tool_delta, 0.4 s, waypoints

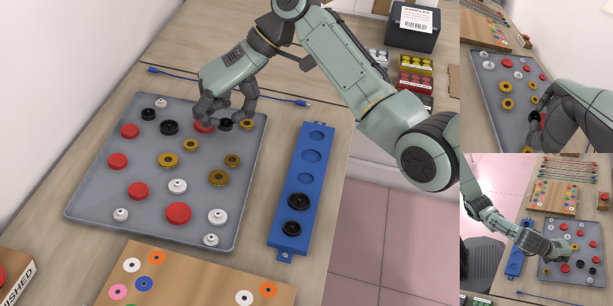R 23 640 753, -1 100 1, -95 0 -32, 12, tips 22 34 129, 23 76 131, 8 53 77, -14 50 68. Camera 681, 4 69 72, 100 -5 0

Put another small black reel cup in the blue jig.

R583441500500501499488t500505497i501494498m500500500r500500500
